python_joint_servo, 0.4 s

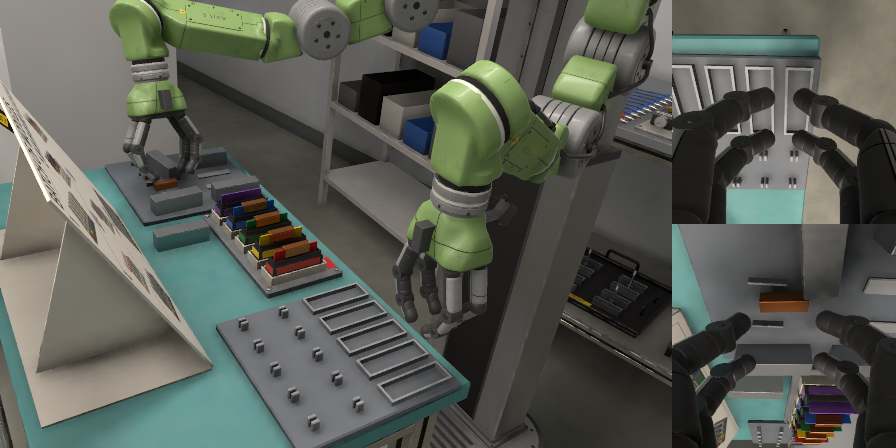R joints 13 13 47 40 151 132 -62, 571 -226 54, -2 33 -94, -100 -8 0, 48, tips 18 -32 147, 18 32 147, -18 32 147, -18 -32 146. L joints 19 -15 61 71 111 159 0, 452 328 96, 0 0 -100, 2 100 0, 13, tips 19 14 146, 18 -15 146, -18 -15 146, -18 15 146. Torso joints 789. Base. Camera 890 718 542, -51 -70 -51, -84 54 10
right.servo_j([0.222, 0.222, 0.822, 0.691, 2.635, 2.298, -1.076])
right.gripper.move(0.048)
right.move_thumb(0.018, -0.032, 0.147)
right.move_index(0.018, 0.032, 0.147)
right.move_middle(-0.018, 0.032, 0.147)
right.move_ring(-0.018, -0.032, 0.146)
left.servo_j([0.340, -0.261, 1.069, 1.231, 1.937, 2.767, 0.003])
left.gripper.move(0.013)
left.move_thumb(0.019, 0.014, 0.146)
left.move_index(0.018, -0.015, 0.146)
left.move_middle(-0.018, -0.015, 0.146)
left.move_ring(-0.018, 0.015, 0.146)
torso.move(0.789)
base.move(0.000, 0.000, 0.000)

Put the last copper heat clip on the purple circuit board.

right.servo_j([0.220, 0.222, 0.793, 0.700, 2.655, 2.258, -1.054])
left.servo_j([0.340, -0.260, 1.068, 1.230, 1.938, 2.767, 0.003])
